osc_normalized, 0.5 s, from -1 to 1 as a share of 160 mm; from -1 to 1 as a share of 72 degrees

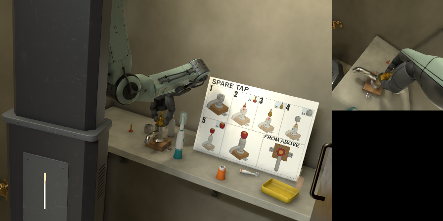R 480 -125 117, 0 0 -100, 34 94 0, 15, tips 18 31 148, 21 78 150, 8 54 76, -13 51 68. Camera -1039 -495 758, 91 21 -36, 27 -96 11

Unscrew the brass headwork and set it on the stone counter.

[0.001, -0.007, -0.003, 0.000, 0.001, -0.579, 0.60, 0.002, -0.007, 0.006, -0.003, 0.027, -0.004, 0.000, -0.004, 0.058, 0.000, -0.014, 0.056]
